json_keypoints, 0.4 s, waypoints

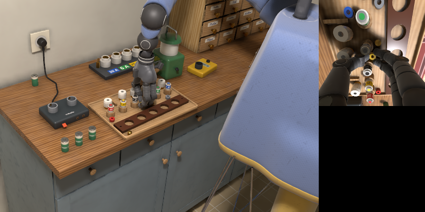R 534 79 889, 1 0 -100, -93 38 0, 9, tips 0 -18 177, 15 13 178, -15 14 178. Camera -201 1221 1817, 41 -71 -57, -83 -55 9
{"arm": {"points": [533.2, 78.3, 1009.1, 547.1, 73.2, 889.2, 520.6, 84.0, 889.0], "thumb": [0.0, -17.9, 177.1], "index": [15.2, 12.9, 178.1], "middle": [-15.2, 13.6, 178.1]}}

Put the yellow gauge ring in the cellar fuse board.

{"arm": {"points": [535.0, 75.0, 1064.2, 544.5, 71.6, 944.2, 525.9, 79.2, 944.2], "thumb": [0.0, -13.7, 175.8], "index": [15.2, 12.4, 177.4], "middle": [-15.2, 10.5, 177.1]}}
